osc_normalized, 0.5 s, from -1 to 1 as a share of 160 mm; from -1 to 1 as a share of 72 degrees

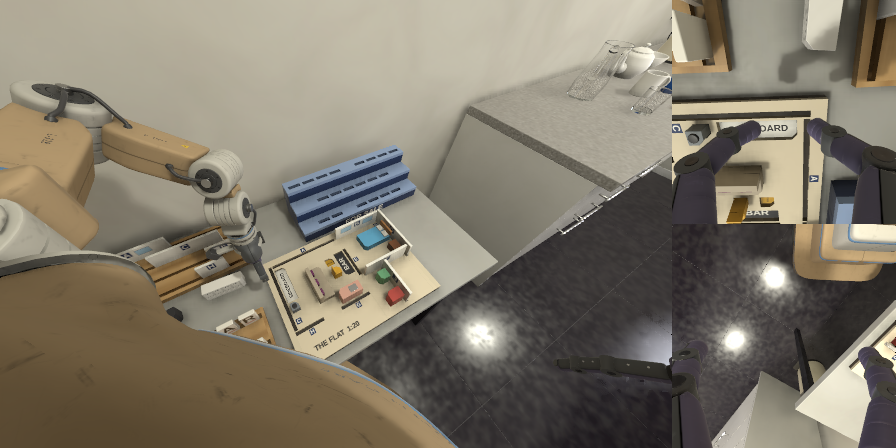R 281 -302 280, 0 0 -100, 0 100 0, 126, tips 0 -74 146, 0 74 147. L 247 357 95, 0 -1 -100, 53 85 -1, 39, tips 0 28 145, 0 -28 147. Base. Head 29 52. Camera 84 37 663, 54 30 -79, 48 -88 0

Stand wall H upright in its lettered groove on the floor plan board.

[-0.001, 0.004, 0.002, 0.000, 0.000, 0.000, -1.00, 0.000, 0.000, 0.000, 0.000, 0.000, 0.000, -0.256, 0.757, -0.004, 0.006, -0.005, 0.008, 0.38, 0.000, 0.000, 0.000, 0.000, 0.000, 0.000, 0.000, 0.000, 0.000, 0.000, 0.000]
